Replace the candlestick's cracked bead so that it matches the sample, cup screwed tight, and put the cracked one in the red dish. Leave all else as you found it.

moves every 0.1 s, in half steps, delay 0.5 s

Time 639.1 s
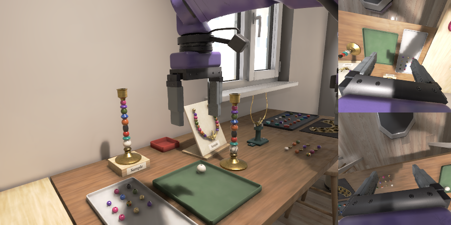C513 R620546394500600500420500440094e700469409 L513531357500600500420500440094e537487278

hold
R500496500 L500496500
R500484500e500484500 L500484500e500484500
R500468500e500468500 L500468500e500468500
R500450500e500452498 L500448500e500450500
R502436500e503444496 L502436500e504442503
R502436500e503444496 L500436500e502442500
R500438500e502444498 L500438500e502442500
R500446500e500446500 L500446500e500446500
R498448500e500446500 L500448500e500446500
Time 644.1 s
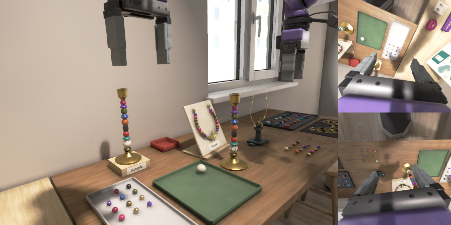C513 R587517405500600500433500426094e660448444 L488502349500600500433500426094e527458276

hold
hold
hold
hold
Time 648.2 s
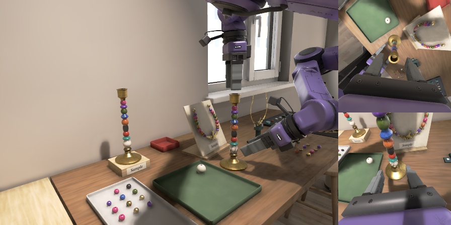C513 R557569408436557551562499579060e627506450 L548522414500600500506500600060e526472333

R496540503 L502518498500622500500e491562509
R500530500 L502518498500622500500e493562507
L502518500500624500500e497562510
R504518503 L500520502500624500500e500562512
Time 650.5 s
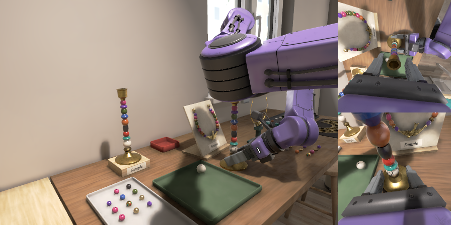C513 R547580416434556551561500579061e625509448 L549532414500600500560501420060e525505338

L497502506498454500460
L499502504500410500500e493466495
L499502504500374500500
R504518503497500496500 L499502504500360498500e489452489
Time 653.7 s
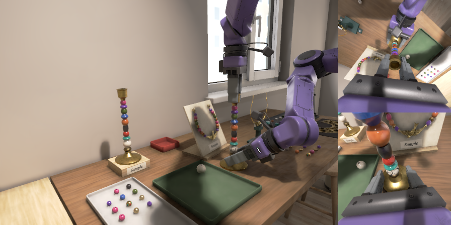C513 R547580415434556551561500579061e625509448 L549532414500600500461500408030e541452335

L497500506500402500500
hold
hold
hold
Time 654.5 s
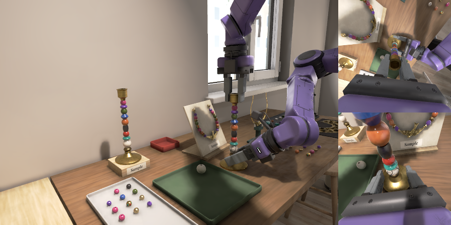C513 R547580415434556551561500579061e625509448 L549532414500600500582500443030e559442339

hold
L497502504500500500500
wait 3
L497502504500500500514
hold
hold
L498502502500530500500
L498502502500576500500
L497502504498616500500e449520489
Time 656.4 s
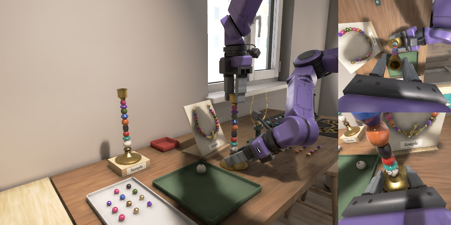C513 R547580416434556551561500579061e625509448 L549532414500600500523500403044e550445337

L498502502500644500500
L498502502500644500500e458552497
L498502502500644500500
L498502502500642500500e466554500
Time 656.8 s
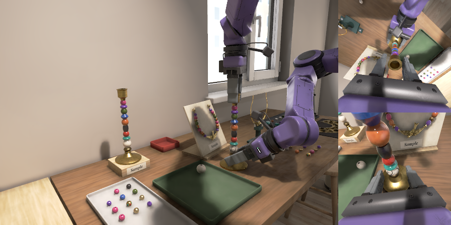C513 R547580416434556551561500579061e625509448 L549532414500600500444500417044e540452335

L498502502500642500500
L498502502500642500500e474554501
L497502504500644500500
L497504504500644500500e479556503
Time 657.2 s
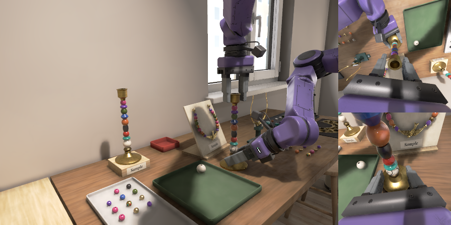C513 R547580416434556551561500579061e625509448 L549532414500600500401500485044e533460334

L497502504500644500500
L498504502500644500500e483556504
L498502502500644500500
L498502502500644500500e489556507
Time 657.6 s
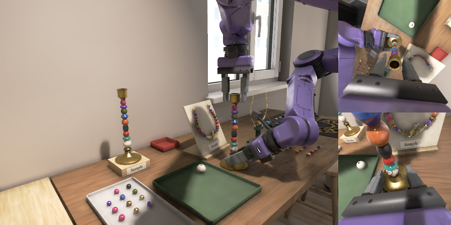C513 R547580416434556551561500579061e625509448 L549532414500600500428500570044e527471334

L498502502500644500500
L498502502500642500500e493558507
L498502502500642500500
L498502502500642500500
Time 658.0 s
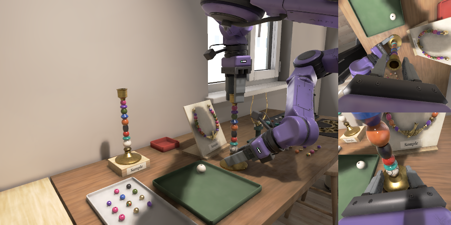C513 R547580416434556551561500579061e625509448 L549532414500600500492500600044e525477334

L497502504500644500500e501554508
L497502504500644500500
L497504504500644500500
L498504502500644500500e509556511
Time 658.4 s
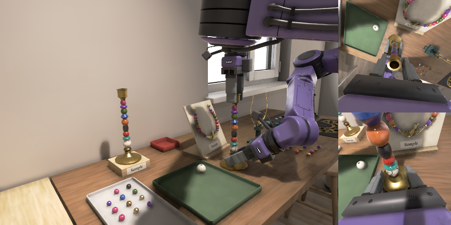C513 R547580416434556551561500579061e625509448 L549532414500600500568500573044e523486335

L498502502500644500500
L498502502500614500500
L497502504500570500500
hold
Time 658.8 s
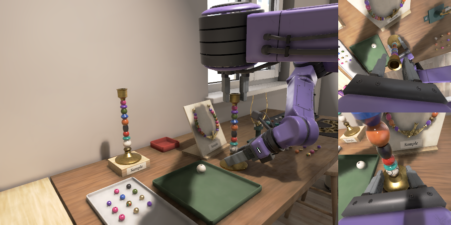C513 R547580416434556551561500579061e625509448 L549532414500600500600500500044e523495337

hold
hold
L498502502498500500460
L498502502498500500460
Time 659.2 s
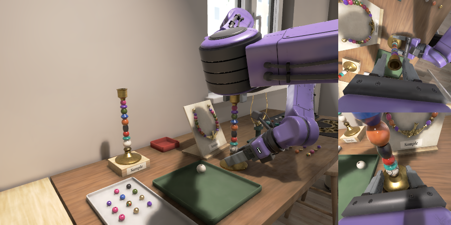C513 R547580415434556551561500579061e625509448 L549532414500600500570501428044e525503338

L498502502500500500471
hold
hold
L497502504500470500500
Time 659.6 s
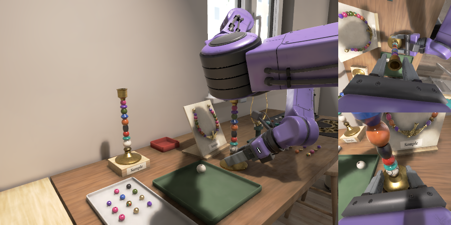C513 R547580416434556551561500579061e625509448 L549532414500600500560501420042e525504339

L497502504500426500500e495476495
L497502504500386500500
L497502504500364500500e491454491
L497502504500358500500
L498500502500356500500e493448489
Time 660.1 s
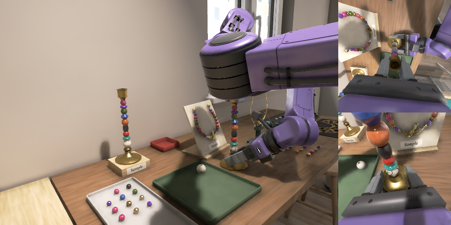C513 R547580416434556551561500579061e625509448 L549532414500600500560500420030e525504339

L498500502500356500500
L498502502500358500500e499450492
L498500502500358500500
L498500502498356500500e505448493
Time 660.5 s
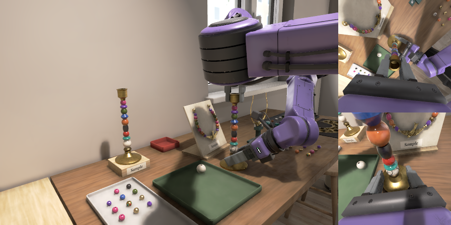C513 R547580415434556551561500579061e625509448 L549532414500600500598500480030e523497337

L497500504500356498500
L497500504500356498500e509448495
L499500504500356500500e511450495
L499500504500356500500
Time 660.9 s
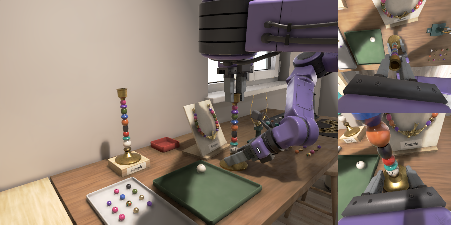C513 R547580416434556551561500579061e625509448 L549532414500600500587500549030e523490336

L499500504500356500500e515450496
L499500504500356500500
L499500504500356500500e520450499
L497500504500356500500
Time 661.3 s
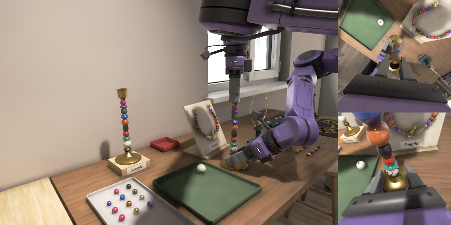C513 R547580416434556551561500579061e625509448 L549532414500600500523500597030e524481334

L497500504500356500500e526450499
L497500506500356500500
L497500506500358500500e532452502
L497500506500358500500
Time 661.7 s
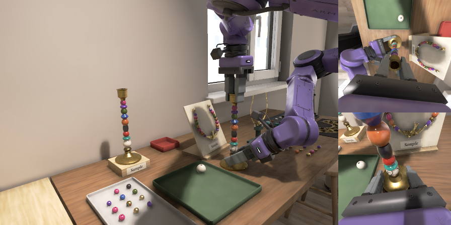C513 R547580415434556551561500579061e625509448 L549532414500600500436500577030e527470334

L497500506500356500500e538452505
L497500506500356500500
L497500506500356500500
L497500506500356500500e549456508
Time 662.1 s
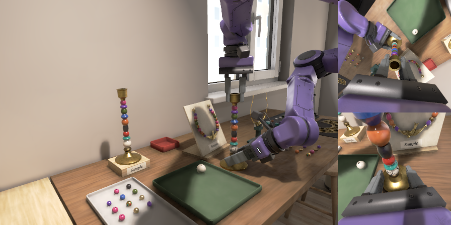C513 R547580415434556551561500579061e625509448 L549532414500600500400500505030e532462334

L495500505500356500500
L495500505500356500500
L496500503500358500500e557462511
L496500503500356500500
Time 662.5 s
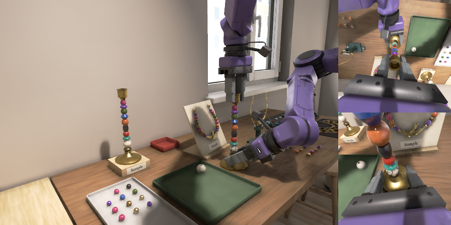C513 R547580415434556551561500579061e625509448 L549532414500600500428500430030e539454335

L496500503500356500500e561470514
L496500503500356502500
L496500503498386502500
L496500503498430502500
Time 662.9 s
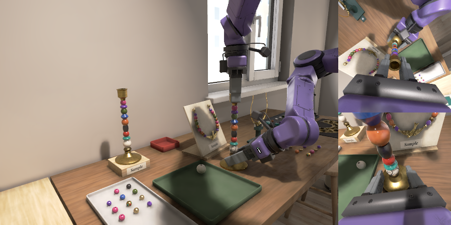C513 R547580415434556551561500579061e625509448 L549532414500600500493500400030e545449336

hold
hold
hold
L496500503500502500515
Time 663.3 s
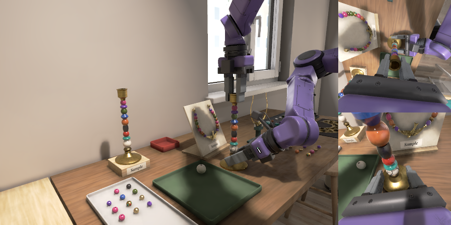C513 R547580416434556551561500579061e625509448 L549532414501600501568500427030e555443338

hold
hold
hold
hold
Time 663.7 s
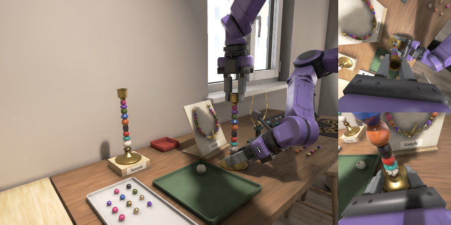C513 R547580416434556551561500579061e625509448 L549532414500600501582500443030e560442339

L500502502498530500500e482506498
L500502502498574500500
L498502502500614500500e443520487
L496502501500634500500
L496504501500642500500e436532484
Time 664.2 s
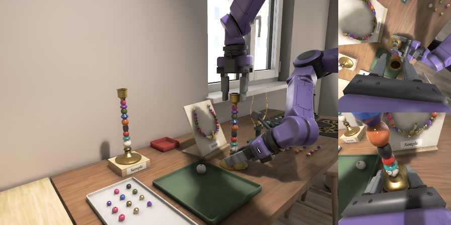C513 R547580416434556551561500579061e625509448 L549532414500600501582500442045e560442339

L498502502500644500500
L498502502500644500500e439540486
L498502502500642500500
L498502502500642500500e445546491
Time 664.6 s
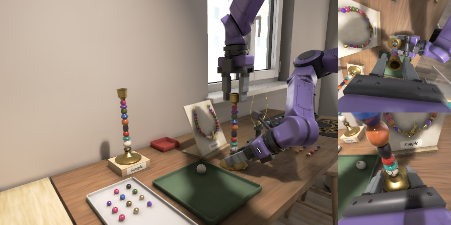C513 R547580416434556551561500579061e625509448 L549532415500600500559500420045e555443338

L497502504500642500500
L497502504500644500500e450550494
L497502504500644500500
L498502502500644500500e458552497
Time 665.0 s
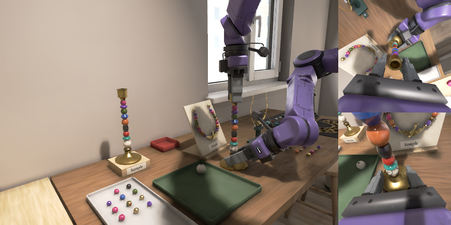C513 R547580416434556551561500579061e625509448 L549532414500600500482500402045e545448336

L498502502500642500500
L498502502500642500500e466554498
L498504502500642500500
L498504502500644500500e474554501
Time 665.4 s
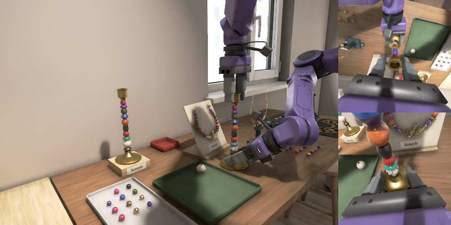C513 R547580416434556551561500579061e626509448 L549532414500600500416500446045e537456334

L498502502500644500500
L497502504500644500500e479554503
L496502503500644500500
L497504504500644500500e483558506
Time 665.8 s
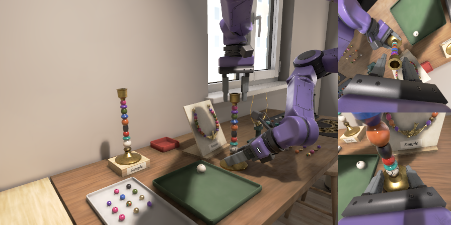C513 R547580416434556551561500579061e625509448 L549532414500600500403500525045e530464334

L498502502500644500500
L498502502500642500500e489554507
L498502502500642500500
L498502502500642500500e493556505
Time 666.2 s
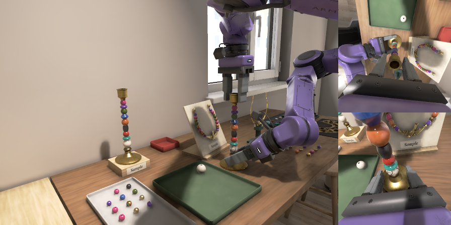C513 R547580416434556551561500579061e625509448 L549532414500600500453500588045e526473334

L498502502500644500500
L498502502500644500500e499556508
L497502504500644500500
L497502504500644500500e503554510
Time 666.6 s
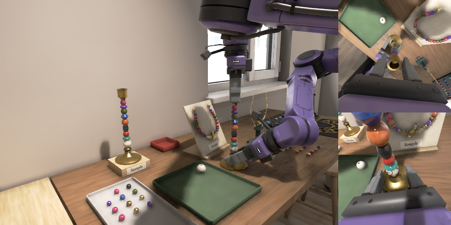C513 R547580416434556551561500579061e625509448 L549532414500600500533500594045e524481335

L497502504500644500500
L498504502500644500500e509558511
L498504502500642500500
L498502502500614500500
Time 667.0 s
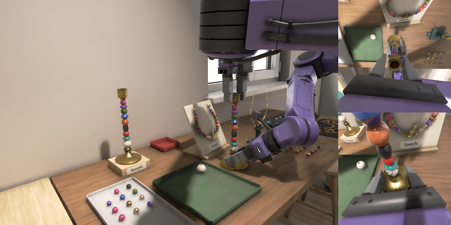C513 R547580416434556551561500579061e625509448 L549532414500600500592500540045e523490336

L497502504500570500500
hold
hold
L498502502
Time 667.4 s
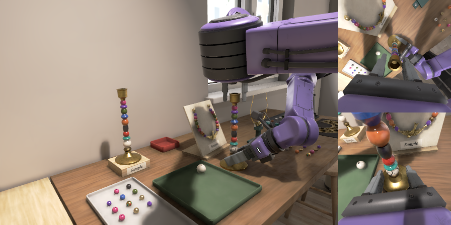C513 R547580416434556551561500579061e626509448 L549532414500600500591500460045e524499337

hold
L498502502500500500460
L498502502500500500460
L498502502500500500460
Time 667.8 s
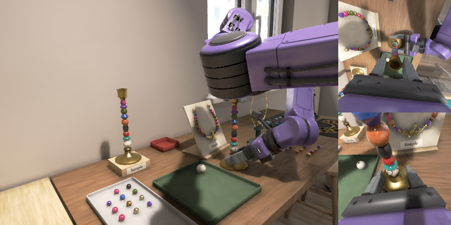C513 R547580416434556551561500579061e625509448 L549532414500600500560500420045e525504339

L497502504498500500490
L497502504498490500490
L497502504498450500490e497486496
L497502504500406500500
L497502504500372500500e489454489
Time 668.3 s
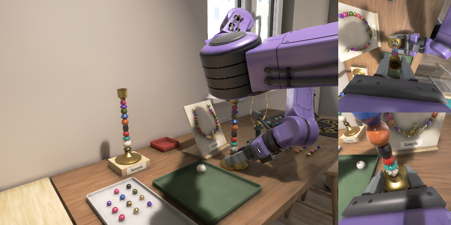C513 R547580416434556551561500579061e625509448 L549532414500600500560501420030e525504339

L497502504500360500500
L498502502500356500500e492450487
L498502502500356500500
L498502502500356500500e497450490
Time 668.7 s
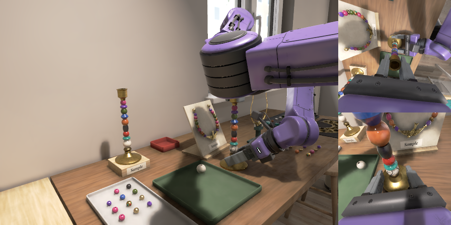C513 R547580415434556551561500579061e625509448 L549532414500600500565500424030e525503339

L498502502500356498500
L497502504500356498500e503448492
L497502504500356498500e505450495
L497502504500356500500
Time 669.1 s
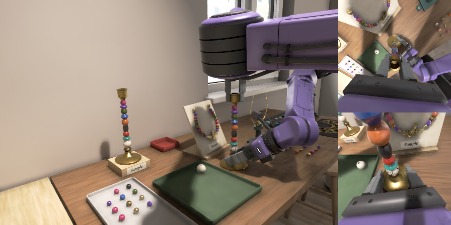C513 R547580415434556551561500579061e625509448 L549532414500600500599500489030e523495337

L497502504500356500500e509452495
L497502504500356500500
L497502504500358500500e513454496
L497502504500358500500
